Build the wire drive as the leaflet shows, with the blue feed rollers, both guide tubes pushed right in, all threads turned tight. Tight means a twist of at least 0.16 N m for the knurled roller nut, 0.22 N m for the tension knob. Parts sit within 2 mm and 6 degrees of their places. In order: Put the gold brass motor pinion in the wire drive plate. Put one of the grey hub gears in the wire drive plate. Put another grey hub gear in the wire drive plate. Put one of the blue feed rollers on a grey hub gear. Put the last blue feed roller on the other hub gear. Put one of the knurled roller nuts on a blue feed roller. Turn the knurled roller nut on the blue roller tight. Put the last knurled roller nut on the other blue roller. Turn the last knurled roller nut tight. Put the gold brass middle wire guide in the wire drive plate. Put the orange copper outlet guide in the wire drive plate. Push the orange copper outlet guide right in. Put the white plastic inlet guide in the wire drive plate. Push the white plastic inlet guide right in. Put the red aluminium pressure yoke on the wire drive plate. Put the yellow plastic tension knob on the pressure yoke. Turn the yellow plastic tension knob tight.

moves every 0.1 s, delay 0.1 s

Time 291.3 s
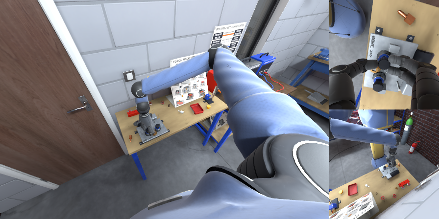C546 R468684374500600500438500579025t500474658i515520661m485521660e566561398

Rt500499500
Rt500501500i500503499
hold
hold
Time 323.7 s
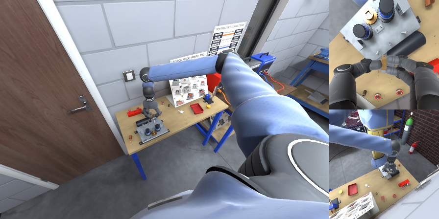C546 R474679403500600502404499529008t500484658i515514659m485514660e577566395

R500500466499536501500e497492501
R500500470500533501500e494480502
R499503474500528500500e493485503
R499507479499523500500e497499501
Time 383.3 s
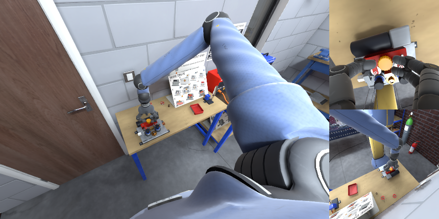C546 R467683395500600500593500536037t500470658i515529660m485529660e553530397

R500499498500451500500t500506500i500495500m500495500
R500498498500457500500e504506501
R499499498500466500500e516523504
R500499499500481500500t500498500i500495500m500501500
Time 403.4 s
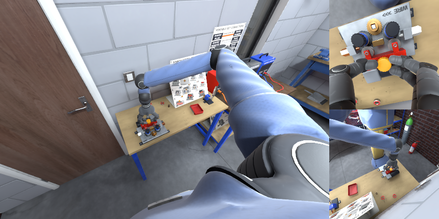C546 R467684394500600500400500494026t500474658i515521660m485524660e569562397

R498499501501545500500e497494501
R499499501501538500500e496492501
R499499501500524499500
R499499501500511499500
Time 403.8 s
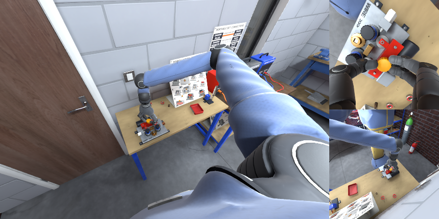C546 R467683394499600500418499557025t500474658i515520660m485524660e569561398

hold
hold
R500499501500508499500
R500499501500515499500
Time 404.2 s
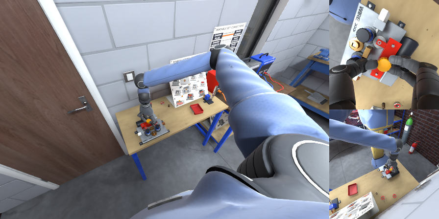C546 R467683394500600500420499560025t500474658i515520660m485524660e569561398

R500499501500518499500
R500499501500518500500
R500499500500513500500
hold
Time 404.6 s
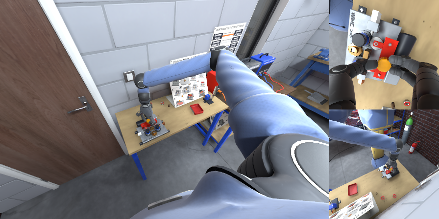C546 R467683394499600500436499577025t500474658i515520660m485524660e570563397

hold
hold
Ri500488494
Rt500510496i500493497m500491496
Rt500502499i500499499m500498499
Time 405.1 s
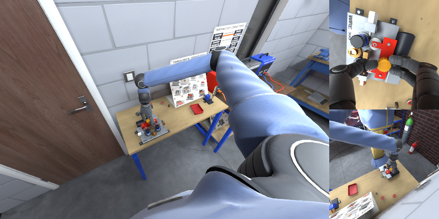C546 R467683394499600500437499578026t500474658i515520660m485524660e570563397

Rt500499500i500501500m500501500
Rt500497500i500503500m500502500
Rt500496500i500504500m500504500
Ri500504500m500504500
Rt500497500
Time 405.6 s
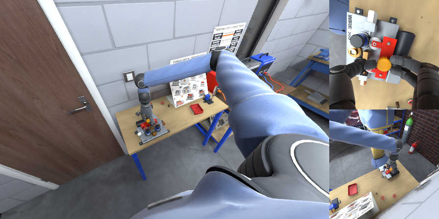C546 R467683394500600500438500579034t500470658i515524660m485528660e569563397

R499498499t500499500i500504500m500501500
Rt500501500
hold
Re498497500
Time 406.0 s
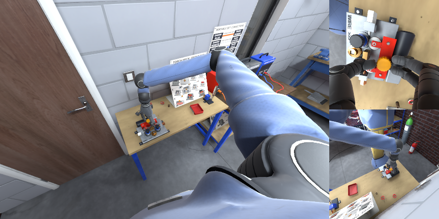C546 R467683395500600500438500579036t500470658i515527660m485529660e569563397

Re497491501
R499498499
R500498498e497491501
R500493499e497486501
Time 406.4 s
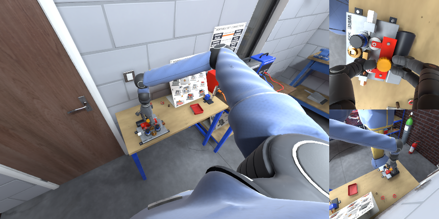C546 R467683394500600500438500579036t500470658i515528660m485529660e568561397

R500487499
R500478498
R501468497
R502462494e503466499
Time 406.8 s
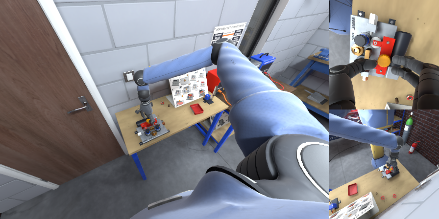C546 R467677394500600500438500579036t500470658i515528660m485529660e569555397

R504458489e503459498
R506457485e505465496
R507460483e507464495
R508463485e506464494
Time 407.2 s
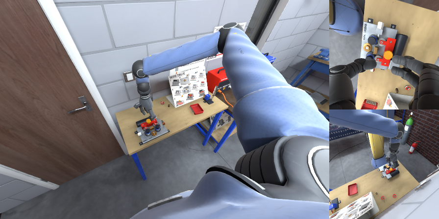C546 R470660390499600501438499579036t500470658i515528660m485529660e571540397

R507471487e507475495
R505482489
R503495493
R501505496
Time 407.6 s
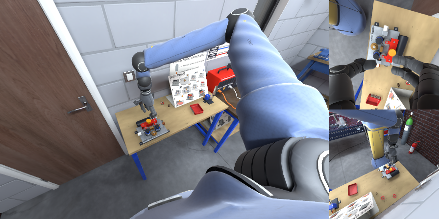C546 R472650385499600501438499579036t500470658i515528660m485529660e574529395

R500506498
R499502499
hold
hold
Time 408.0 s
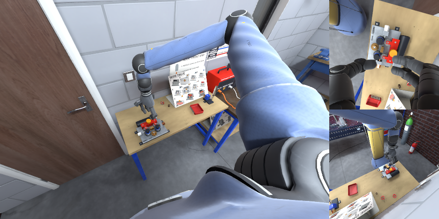C546 R473652385500600500438500579036t500470658i515528660m485529660e574530395

hold
hold
hold
hold
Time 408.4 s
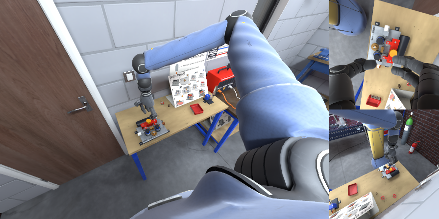C546 R473652385500600500438500579036t500470658i515528660m485529660e574530395

hold
hold
hold
hold
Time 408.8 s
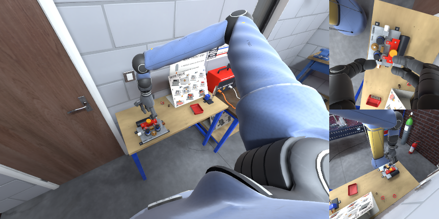C546 R473652385500600500438500579036t500470658i515528660m485529660e574530395

done
